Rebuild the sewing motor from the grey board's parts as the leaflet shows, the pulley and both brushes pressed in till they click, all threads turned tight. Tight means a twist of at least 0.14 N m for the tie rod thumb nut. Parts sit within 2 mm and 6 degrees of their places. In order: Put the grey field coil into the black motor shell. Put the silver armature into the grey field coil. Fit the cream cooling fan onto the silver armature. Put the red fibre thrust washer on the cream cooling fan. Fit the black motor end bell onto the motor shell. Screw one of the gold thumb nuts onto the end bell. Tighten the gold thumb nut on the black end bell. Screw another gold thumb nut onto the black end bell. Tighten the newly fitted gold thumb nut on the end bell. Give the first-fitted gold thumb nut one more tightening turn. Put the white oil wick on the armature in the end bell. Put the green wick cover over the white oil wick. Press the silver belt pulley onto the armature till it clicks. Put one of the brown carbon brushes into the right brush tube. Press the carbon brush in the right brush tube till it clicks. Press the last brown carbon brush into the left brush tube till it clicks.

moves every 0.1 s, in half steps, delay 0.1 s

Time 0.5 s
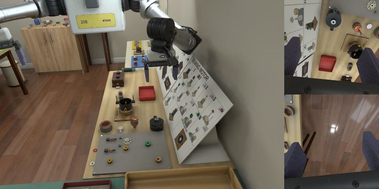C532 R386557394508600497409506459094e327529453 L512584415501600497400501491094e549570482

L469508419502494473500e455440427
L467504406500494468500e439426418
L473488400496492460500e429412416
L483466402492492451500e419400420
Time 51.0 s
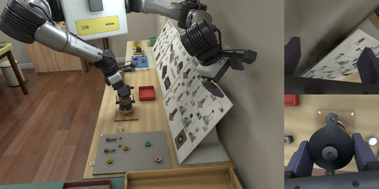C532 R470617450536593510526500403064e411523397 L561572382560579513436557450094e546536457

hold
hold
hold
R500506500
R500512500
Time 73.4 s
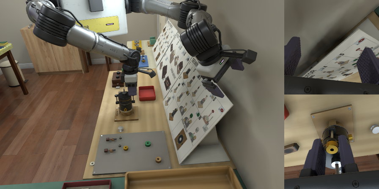C532 R480620451500600500504500400024e430529405 L561571382560579513436557450094e546536457

R500500500500530500500
R500500500500552500500
R500500500500582500500e491512495
R500500500502608501500
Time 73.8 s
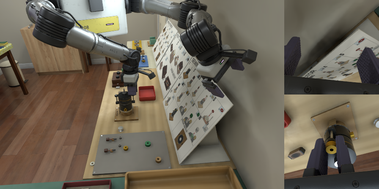C532 R480620450500600500479500402017e429530405 L561571382560579513436557449094e546536457

R499500502502620501500
R499500502500622500500
R499500502500622500500e488528497
R501500503500622500500
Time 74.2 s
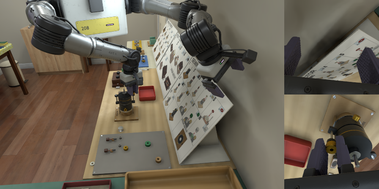C532 R480620450500600500412500452017e426535403 L561571382560579513436557449094e546537457

R501500503502622501500
R501500503503622499500e484528495
R502500501501622498500
R502500501500622500500
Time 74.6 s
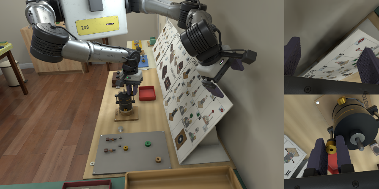C532 R480620450500600500407500537017e423541403 L561572382560579513436557449094e546536457

R502500501500622500500
R502502501500622500500
R502502501501622498500e483534502
R502502501501622498500
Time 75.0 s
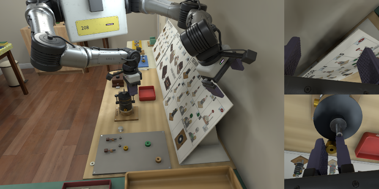C532 R480620450500600500468500595017e419548403 L561571382560579513436557449094e546536457

R502502501501624498500
R502502501502622501500
R502502501502622501500e484540507
R503502499500622500500
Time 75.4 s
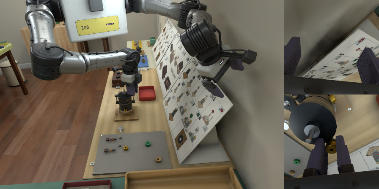C532 R480620451500600500553500585017e416557404 L561572382560579513436557449094e546536457

R503502499501622498500
R503502499501622498500e483544513
R503502499500622500500
R501502498500618500500
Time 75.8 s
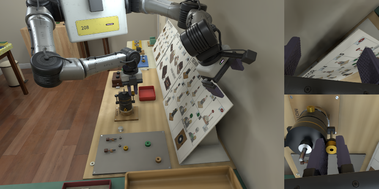C532 R480620451500600500599500513017e413565406 L561572382560579513436557449094e546536457

R501502498500596500500
R501502498500570500500e491524511
R500502500500538500500
hold
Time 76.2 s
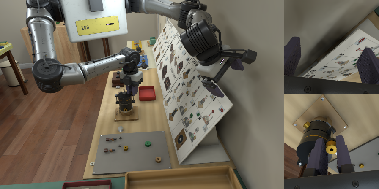C532 R480620451500600500588500453017e410573409 L561571382560579513436557449094e546536457

hold
hold
R500502500500494500510
R500502500500486500507
R500502500500468500500
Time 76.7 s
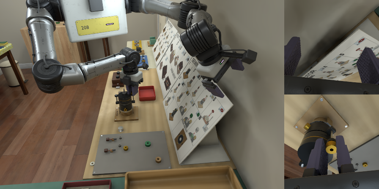C532 R480620451500600500588500452017e410573409 L561572382560579513436557449094e546536457

R500500500500446500500
R500498500500416500500
R500498500500394500500e515456483
R500500500500382500500
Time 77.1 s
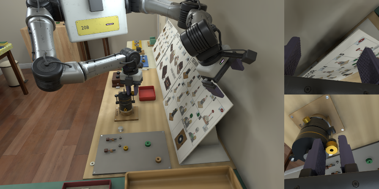C532 R480621451500600500599500487024e411569408 L561572382560579513436557450094e546536457

R501500498500378500500
R500500500500378500500e517454487
R500498500500378500500
R500500500500378500500
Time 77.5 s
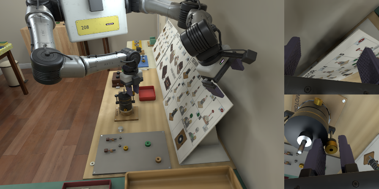C532 R480621451500600500574500567024e415560404 L561572382560579513436557449094e546536457

R500500500500378500500e516460493
R500500500500378500500
R500498500500378500500
R500500500500378500500e518460497
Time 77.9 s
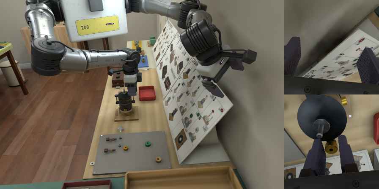C532 R480620451500600500496500600024e418551403 L561571382560579513436557449094e546536457

R500500500500378500500
R500500500500380500500
R500498500500378500500
R500500500500378500500e519466504
